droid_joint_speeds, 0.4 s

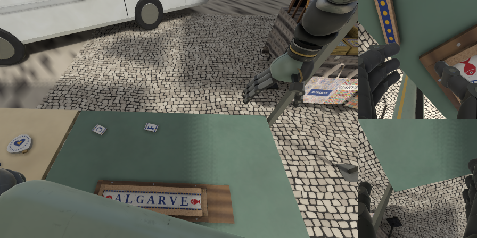R joints 132 28 -124 101 -72 33 67, 530 -174 453, 0 0 -100, 0 100 0, 126, tips 0 -75 145, 23 74 147, 0 74 147, -23 74 147. L joints 61 102 -130 128 -26 -29 -112, 110 442 73, -3 0 -100, 90 -44 -3, 47, tips 0 33 145, 23 -32 147, 0 -32 147, -23 -32 147. Torso joints 912. Base. Head 14 53. Camera 123 20 810, 58 14 -80, 24 -97 0

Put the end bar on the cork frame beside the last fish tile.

[0.00, 0.01, 0.00, 0.01, 0.00, 0.00, 0.00, 0.00, 0.000, 0.000, 0.000, 0.000, 0.000, 0.000, 0.000, 0.000, 0.000, 0.000, 0.000, 0.000, -0.23, 0.21, 0.17, -0.32, 0.10, 0.43, 0.00, 0.62, 0.000, 0.000, 0.000, 0.000, 0.000, 0.000, 0.000, 0.000, 0.000, 0.000, 0.000, 0.000, 0.000, 0.000, 0.000, 0.000, 0.00, 0.00]
